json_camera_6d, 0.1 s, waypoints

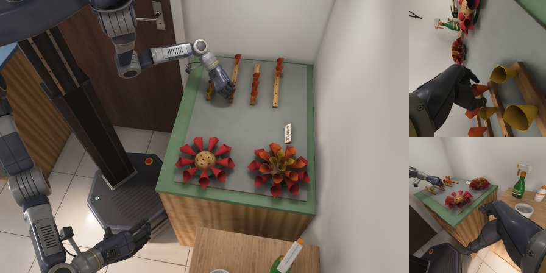R -234 269 909, -1 -17 99, 98 -21 -3, 96, tips 15 -12 123, 21 106 124, 4 106 125, -13 107 122, -28 104 102. L 113 -195 1342, 66 36 66, -9 -83 55, 26, tips 15 -18 125, 15 -75 126, 6 -43 74, -10 -40 66, -21 -39 59. Base. Camera 1066, -5 -56 -83
{"right": {"position": [-0.234, 0.269, 0.909], "rotation": [-0.211, -0.963, -0.167, 0.977, -0.209, -0.028], "gripper": 0.096, "thumb": [0.015, -0.012, 0.123], "index": [0.021, 0.106, 0.124], "middle": [0.004, 0.106, 0.125], "ring": [-0.013, 0.107, 0.122], "little": [-0.028, 0.104, 0.102]}, "left": {"position": [0.113, -0.195, 1.342], "rotation": [-0.746, 0.420, 0.516, -0.091, -0.833, 0.546], "gripper": 0.026, "thumb": [0.015, -0.018, 0.125], "index": [0.015, -0.075, 0.126], "middle": [0.006, -0.043, 0.074], "ring": [-0.010, -0.040, 0.066], "little": [-0.021, -0.039, 0.059]}, "base": [0.000, 0.000, 0.000]}

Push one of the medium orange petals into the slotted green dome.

{"right": {"position": [-0.234, 0.270, 0.909], "rotation": [-0.212, -0.963, -0.168, 0.977, -0.210, -0.029], "gripper": 0.096, "thumb": [0.015, -0.012, 0.123], "index": [0.021, 0.106, 0.124], "middle": [0.004, 0.106, 0.125], "ring": [-0.013, 0.107, 0.122], "little": [-0.028, 0.104, 0.102]}, "left": {"position": [0.113, -0.194, 1.342], "rotation": [-0.747, 0.420, 0.516, -0.091, -0.833, 0.546], "gripper": 0.024, "thumb": [0.015, -0.021, 0.125], "index": [0.015, -0.073, 0.126], "middle": [0.006, -0.043, 0.074], "ring": [-0.010, -0.040, 0.065], "little": [-0.022, -0.039, 0.059]}, "base": [0.000, 0.000, 0.000]}
